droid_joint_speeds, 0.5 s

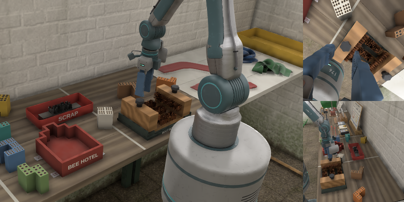R joints 0 13 135 0 32 155, 393 -1 176, 0 0 -100, 42 -91 0, 50. Torso joints 247. Base. Camera -560 900 843, 62 -62 -48, -66 -75 11

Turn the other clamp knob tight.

[0.21, -0.01, 0.00, -0.03, -0.01, -2.25, 0.44, 0.000, 0.000, 0.000, 0.000]
